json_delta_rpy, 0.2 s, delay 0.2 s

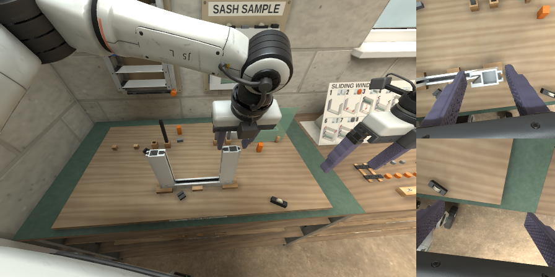R 441 -329 231, 0 0 -100, 24 -97 0, 128. L 443 -5 251, 29 8 -95, 24 -97 -1, 62. Base. Head 10 46. Camera 149 14 569, 69 12 -72, 18 -98 0

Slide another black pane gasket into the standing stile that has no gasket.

{"left": {"position": {"x": 15.1, "y": 31.7, "z": 5.1}, "rotation": {"roll": -0.3, "pitch": 0.9, "yaw": -0.1}, "grip": 0.29}}
